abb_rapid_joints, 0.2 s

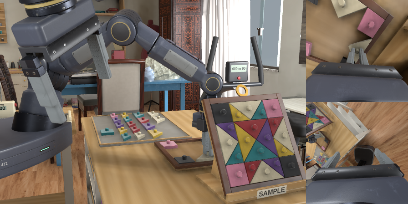R joints 6 43 9 42 -3 95 -3, 603 -237 1125, 0 39 -92, 4 -92 -39, 110. L joints -4 62 -43 63 21 57 39, 592 364 842, 0 1 -100, 92 -38 0, 14. Torso joints 531. Base. Camera 919 -591 1197, -48 86 -19, 87 49 -1
T_ROB_R: MoveAbsJ [6.4,42.9,8.6,41.9,-3.1,95.4,-2.7], vmax, fine, tool0;
T_ROB_R: g_MoveTo 110.0;
T_ROB_L: MoveAbsJ [-3.8,62.5,-43.2,63.3,21.4,56.9,39.0], vmax, fine, tool0;
T_ROB_L: g_MoveTo 14.0;
Set_torso [530.9];
Set_base [0.0,0.0,0.0];

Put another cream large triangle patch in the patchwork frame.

T_ROB_L: MoveAbsJ [-3.6,63.0,-43.0,63.2,21.6,56.4,39.1], vmax, fine, tool0;
T_ROB_L: g_MoveTo 11.4;
Set_base [0.1,0.0,0.0];
